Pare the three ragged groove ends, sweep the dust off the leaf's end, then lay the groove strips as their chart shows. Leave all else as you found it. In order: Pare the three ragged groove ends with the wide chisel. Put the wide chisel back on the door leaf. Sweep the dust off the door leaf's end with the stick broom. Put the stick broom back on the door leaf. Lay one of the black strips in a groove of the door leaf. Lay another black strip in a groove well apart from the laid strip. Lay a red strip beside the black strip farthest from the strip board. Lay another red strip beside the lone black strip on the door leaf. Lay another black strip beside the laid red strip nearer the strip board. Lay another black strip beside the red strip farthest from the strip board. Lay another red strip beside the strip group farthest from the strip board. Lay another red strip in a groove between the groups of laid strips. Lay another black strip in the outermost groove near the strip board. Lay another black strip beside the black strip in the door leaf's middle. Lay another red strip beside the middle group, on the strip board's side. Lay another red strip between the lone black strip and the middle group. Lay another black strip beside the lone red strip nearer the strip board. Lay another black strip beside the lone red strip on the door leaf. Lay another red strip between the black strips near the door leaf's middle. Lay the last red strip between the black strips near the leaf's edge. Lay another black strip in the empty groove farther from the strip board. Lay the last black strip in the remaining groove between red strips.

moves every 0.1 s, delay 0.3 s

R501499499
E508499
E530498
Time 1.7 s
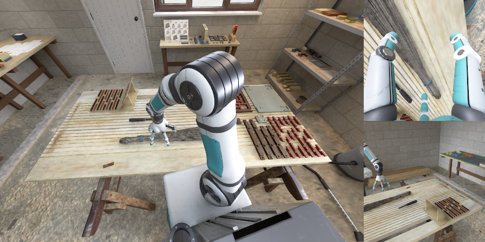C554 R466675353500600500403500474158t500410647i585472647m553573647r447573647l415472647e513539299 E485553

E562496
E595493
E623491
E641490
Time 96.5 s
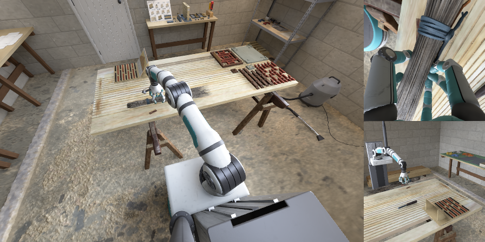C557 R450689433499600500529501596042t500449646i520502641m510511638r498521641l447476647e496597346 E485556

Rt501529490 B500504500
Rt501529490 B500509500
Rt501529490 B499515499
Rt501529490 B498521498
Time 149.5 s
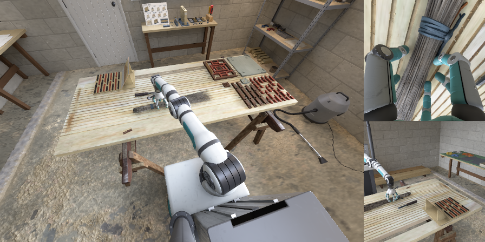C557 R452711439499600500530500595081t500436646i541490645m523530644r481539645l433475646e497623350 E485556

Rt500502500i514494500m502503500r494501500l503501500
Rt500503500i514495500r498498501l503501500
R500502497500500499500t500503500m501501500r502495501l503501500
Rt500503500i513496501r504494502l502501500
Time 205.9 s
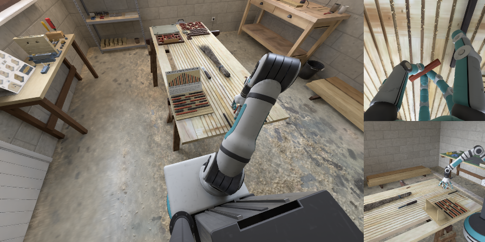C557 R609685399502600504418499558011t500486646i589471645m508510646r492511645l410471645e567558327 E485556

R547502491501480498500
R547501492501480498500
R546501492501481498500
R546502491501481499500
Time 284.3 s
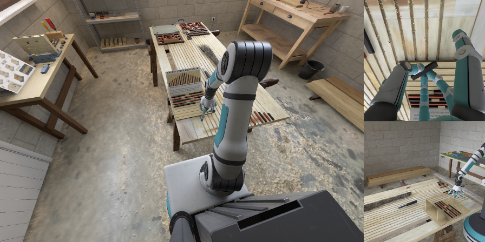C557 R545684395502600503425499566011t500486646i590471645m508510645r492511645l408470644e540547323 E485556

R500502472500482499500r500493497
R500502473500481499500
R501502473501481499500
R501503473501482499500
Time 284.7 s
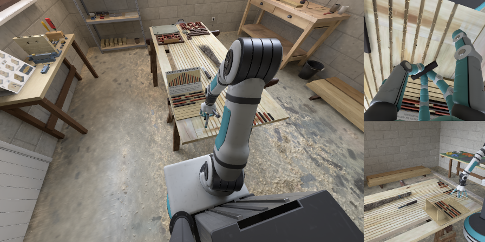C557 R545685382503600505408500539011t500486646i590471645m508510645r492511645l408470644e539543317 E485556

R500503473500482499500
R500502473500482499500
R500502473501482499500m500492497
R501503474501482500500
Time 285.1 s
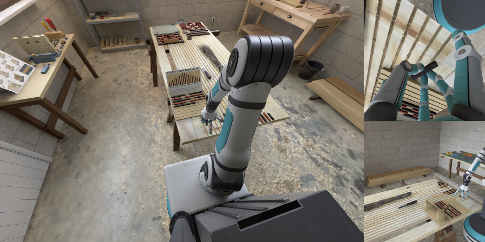C557 R545686371503600507401502512011t500486646i590471645m508510645r492511645l408470644e539540310 E485556

R501506477500485500500
R500508483500489499500
R500509490500493499500
R500507496500497500500
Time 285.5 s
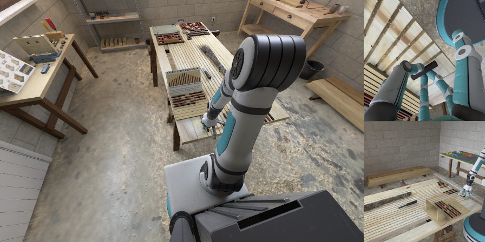C557 R545688360501600509401503485011t500486646i590471645m508510646r492511645l408470644e539537305 E485556

hold
R501501499r499493497
hold
hold
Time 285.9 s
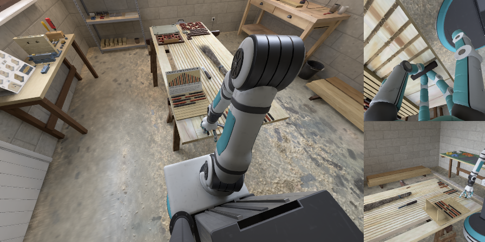C557 R545691356501600509403503476011t500486646i590471645m508510646r492511645l408470644e539537306 E485556

R500503499
R500508499
R500508500
R501505500
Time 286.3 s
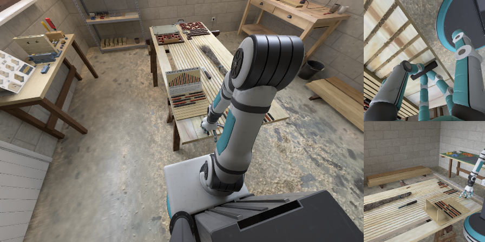C557 R545692356501600509403503476011t500486646i590471645m508510646r492510645l408470644e540538306 E485556

R502503500
R504501500
R501500499
R498500499
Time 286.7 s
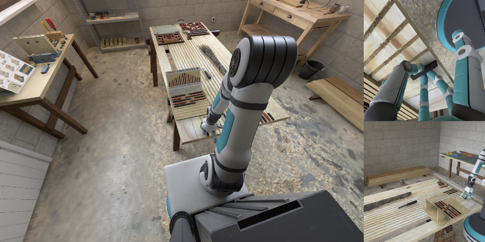C557 R545695356501600509403503476011t500486646i590471645m508510646r492510645l408470644e540539310 E485556

R500501499
R503501500
R502501500
R500500499t500507496m500494497r500495498
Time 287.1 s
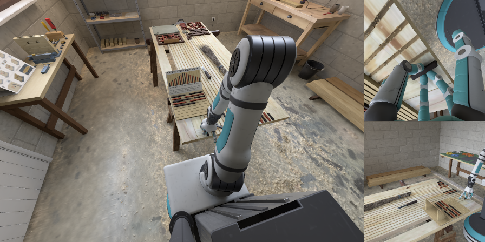C557 R545695356501600509403503476011t500486646i590471645m508510646r491510645l408470644e540540310 E485556

Rt500502499m500498499r500498499
Rt500499500m501500500r500501500
Rm501500500
Rt500499500m501501500r499500500
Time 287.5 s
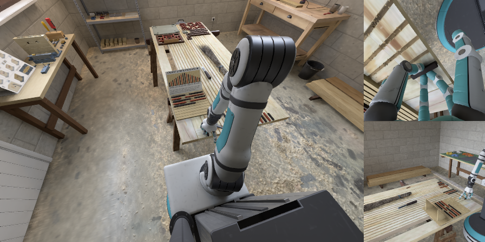C557 R545696356501600509403503476011t500486646i590471645m507510646r491510645l408470644e540540311 E485556

Rm501501500r499500500
Rt500499500m502502500r498501500
Rt500499499
Rm502501500
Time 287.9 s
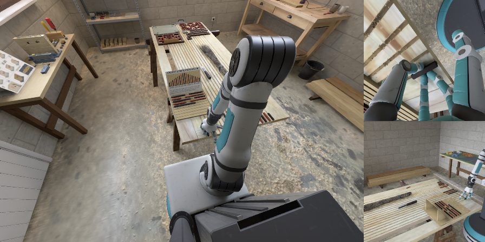C557 R545696356501600509403503476014t500484647i590471645m508512646r491512646l408470644e540540311 E485556

R500499500
R499498499r500499499
Ri504499498r501500500l496499498
Rt500499501i513496493m500501501r500501501l488496493
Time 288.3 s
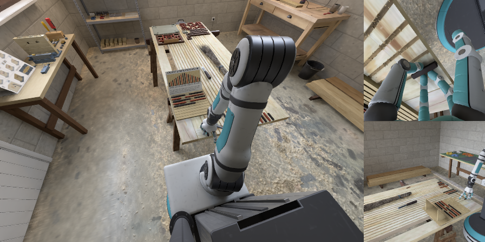C557 R545696356501600509403503476017t500483646i590471645m510513645r489513646l408470644e540540311 E485556

Ri515495491r500502501l488496492
Ri512496492m500501501l491497493
Ri508497494l496498496
R501498500i507498494r500501501l490496491
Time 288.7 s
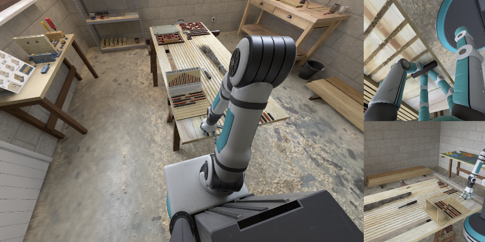C557 R545696356501600509403503476019t500482646i598468641m510514646r489513646l400468640e540540310 E485556

R501496500l488496489
R500492500i504499496
R500488499
R499484501500502500500l494498494
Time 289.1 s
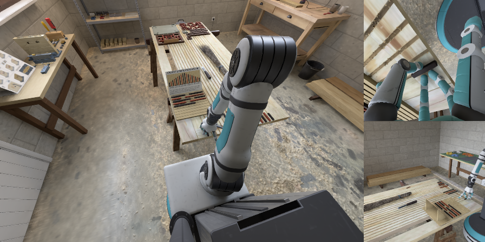C557 R545695356501600509403503476020t500482647i608465633m510514647r489515647l396466636e540539310 E485556

R496483505500505500500l496499496
R492487511500510501500
R489492516500514501500i506498494
R487495519499517501500
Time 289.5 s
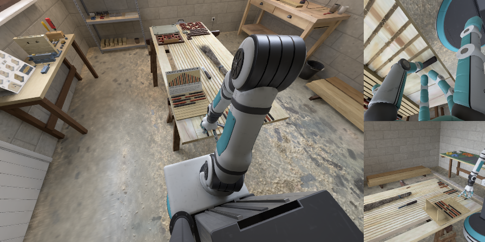C557 R544690357502600509402503479020t500482647i608465633m510514647r489515647l391464632e539537305 E485556

R486496520499518501500i504499496
R486497520499518501500i504499496
R486497520499518501500
R486497520500519502500i504498496
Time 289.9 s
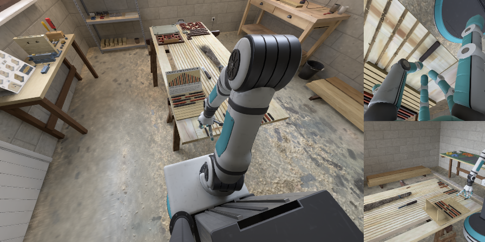C557 R539686364502600508400502501020t500482647i610465632m510514647r489515647l391465633e537537305 E485556

R486497520500519502500
R485497520499518501500
R485497520499518501500
R486497520500518501500
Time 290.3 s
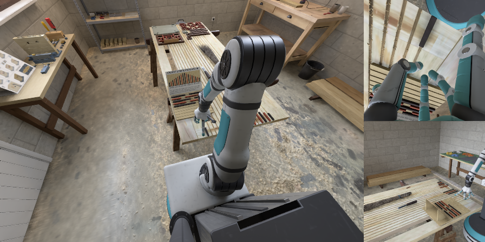C557 R534685372503600506403501525020t500482647i610465632m510514647r489515647l391465633e535539310 E485556

R486497520500519501500
R486497520499519502500
R486497520499518502500
R486496520500518501500
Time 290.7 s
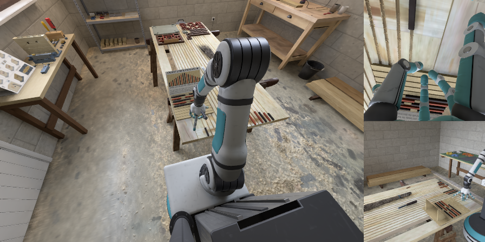C557 R527684381503600504414500551020t500482647i611464630m510514647r489515647l391465633e532542315 E485556

R486496520500518501500
R485497522500518501500
R483499524499518501500
R479502529499517501500
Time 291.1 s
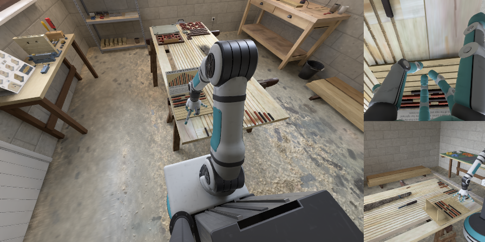C557 R520683391502600502434500575020t500482647i612464630m510514647r489515647l391465633e529545320 E485556

R476504535500516501500
R474506538500515501500
R474506537500514502500
R480505528500510501500
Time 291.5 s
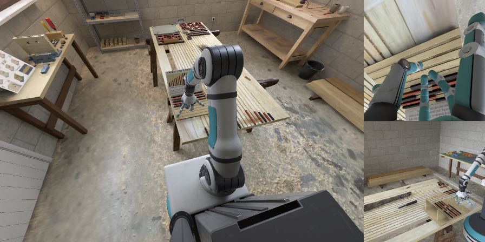C557 R512684403502600500457501590020t500482647i612463630m510514647r489515647l391465633e526551327 E485556

R488502517500506501500
R495500507501503501500
hold
hold
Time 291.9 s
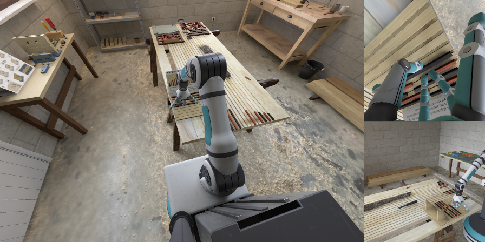C557 R502686417501600499474501596020t500482647i612464630m510514647r489515647l391465633e521562337 E485556

hold
hold
hold
R504503500
R507508501
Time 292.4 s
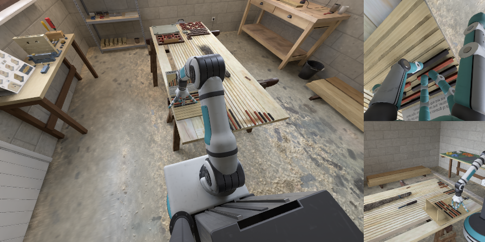C557 R501686418500600500475500597020t500482647i612464630m510514647r489515647l391465633e520563338 E485556

R507512501
R505513501
R503511500
R501506499
R500503499
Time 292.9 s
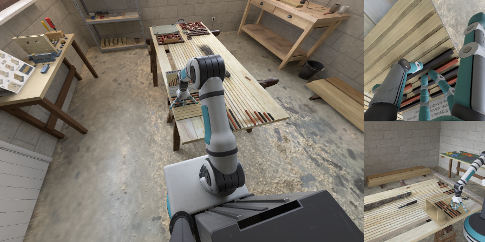C557 R503690419500600500475500597020t500482647i612464630m510514647r489515647l391465633e521565340 E485556

Rm501502501
Rr499503501
Rt500502500i501500499m500501501r499502501
Rt500505500m498498501
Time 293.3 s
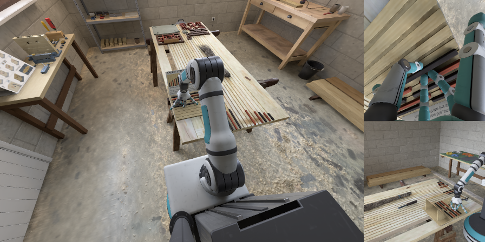C557 R503693419500600500475500597018t500482647i612464630m510513646r490513646l391465633e521566341 E485556

Rt500505500r500502501
Rm500501501r500502501
Rt500503498m498498498r502499499l497499497
Rt500506495i499500501m496495495r504496497l500500499
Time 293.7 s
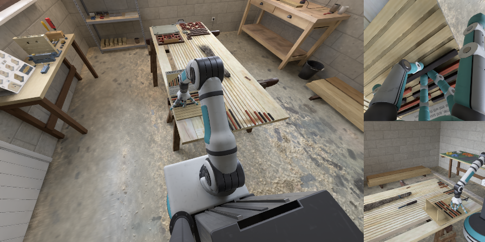C557 R503693419500600500475500597015t500484647i611464631m509512646r490512646l391465633e521566341 E485556

Rt500509494i495502504m495493495r505494496l503501503
Ri493502506m496494496r504495497l505501504
Rt500508496i494502505l504501503
Ri494502505l504501503
